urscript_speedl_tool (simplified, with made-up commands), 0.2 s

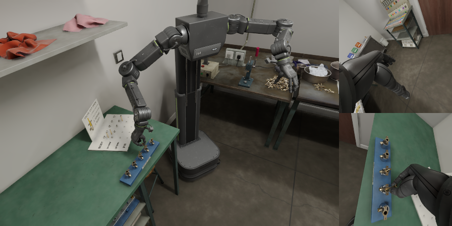R -198 783 689, 28 95 16, -85 32 -41, 0, tips 13 30 104, 14 46 105, 6 36 57, -8 35 50, -18 34 46. L 577 565 862, 0 100 0, -44 0 90, 81, tips 13 10 103, 18 -89 104, 3 -90 105, -11 -90 102, -24 -88 86. Base. Camera 880, -4 64 77, 100 6 0

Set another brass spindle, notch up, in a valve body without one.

right: speedl(in_tool([0.002, 0.011, 0.001, -0.09, 0.00, 0.00]), a=5)
right: rq_move(254)
right: set_thumb([0.000, 0.000, 0.000])
right: set_index([0.000, 0.000, 0.000])
right: set_middle([0.000, 0.000, 0.000])
right: set_ring([0.000, 0.000, 0.000])
right: set_little([0.000, 0.000, 0.000])
left: speedl(in_tool([0.000, 0.000, 0.000, 0.00, 0.00, 0.00]), a=5)
left: rq_move(0)
left: set_thumb([0.000, 0.000, 0.000])
left: set_index([0.000, 0.000, 0.000])
left: set_middle([0.000, 0.000, 0.000])
left: set_ring([0.000, 0.000, 0.000])
left: set_little([0.000, 0.000, 0.000])
set_base([0.000, 0.000, 0.00])
